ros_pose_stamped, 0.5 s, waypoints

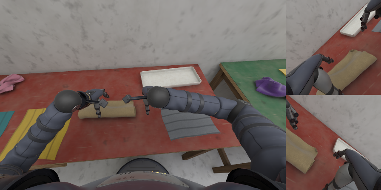R 436 -17 907, 0 3 -100, 99 11 0, 96, tips 15 -12 123, 23 106 124, 6 106 125, -10 40 66, -21 39 60. L 420 201 906, 0 -4 -100, -99 12 0, 96, tips 15 12 123, 23 -101 126, 6 -106 125, -10 -40 66, -21 -39 60. Base. Head 0 54. Camera 123 0 1407, 58 0 -81, 0 -100 0
right_pose: {position: {x: 0.4364, y: -0.0167, z: 0.9070}, orientation: {x: -0.668, y: -0.744, z: -0.011, w: 0.010}}
right_gripper: {position: 0.0960}
right_thumb: {thumb_x: 0.0151, thumb_y: -0.0118, thumb_z: 0.1231}
right_index: {index_x: 0.0234, index_y: 0.1056, index_z: 0.1242}
right_middle: {middle_x: 0.0064, middle_y: 0.1061, middle_z: 0.1253}
right_ring: {ring_x: -0.0100, ring_y: 0.0399, ring_z: 0.0660}
right_little: {little_x: -0.0211, little_y: 0.0386, little_z: 0.0599}
left_pose: {position: {x: 0.4199, y: 0.2009, z: 0.9063}, orientation: {x: 0.664, y: -0.747, z: 0.012, w: 0.013}}
left_gripper: {position: 0.0960}
left_thumb: {thumb_x: 0.0150, thumb_y: 0.0123, thumb_z: 0.1229}
left_index: {index_x: 0.0235, index_y: -0.1014, index_z: 0.1257}
left_middle: {middle_x: 0.0063, middle_y: -0.1064, middle_z: 0.1254}
left_ring: {ring_x: -0.0097, ring_y: -0.0403, ring_z: 0.0659}
left_little: {little_x: -0.0211, little_y: -0.0389, little_z: 0.0597}
base: {forward: 0.0000, left: 0.0000, turn_left: 0.000}
head: {pan: 0.001, tilt: 0.948}

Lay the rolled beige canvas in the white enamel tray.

right_pose: {position: {x: 0.4276, y: 0.0858, z: 0.8877}, orientation: {x: -0.691, y: -0.722, z: -0.024, w: 0.024}}
right_thumb: {thumb_x: 0.0151, thumb_y: -0.0119, thumb_z: 0.1231}
right_index: {index_x: 0.0235, index_y: 0.1058, index_z: 0.1248}
right_middle: {middle_x: 0.0064, middle_y: 0.1064, middle_z: 0.1248}
right_ring: {ring_x: -0.0103, ring_y: 0.0398, ring_z: 0.0664}
right_little: {little_x: -0.0207, little_y: 0.0386, little_z: 0.0600}
left_pose: {position: {x: 0.4225, y: 0.2875, z: 0.8864}, orientation: {x: 0.715, y: -0.698, z: 0.022, w: 0.026}}
left_thumb: {thumb_x: 0.0150, thumb_y: 0.0124, thumb_z: 0.1228}
left_index: {index_x: 0.0239, index_y: -0.1055, index_z: 0.1237}
left_middle: {middle_x: 0.0061, middle_y: -0.1063, middle_z: 0.1256}
left_ring: {ring_x: -0.0097, ring_y: -0.0403, ring_z: 0.0660}
left_little: {little_x: -0.0209, little_y: -0.0391, little_z: 0.0592}
head: {pan: -0.001, tilt: 0.948}
